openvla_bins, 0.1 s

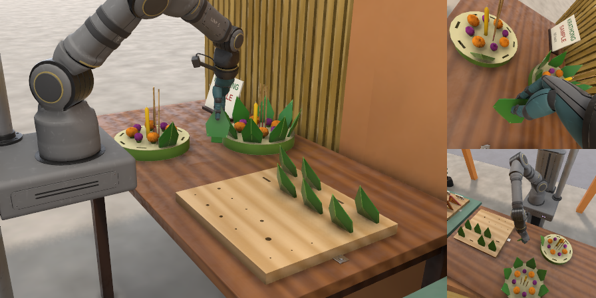R -15 -88 1283, -8 100 -3, 1 3 100, 2, tips 13 31 105, 18 46 106, 4 46 106. Base. Camera 507, 0 -93 -36

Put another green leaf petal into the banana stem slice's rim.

123 125 134 128 154 138 0 128 128 128 128 128 128 128 128 128 128 128 128
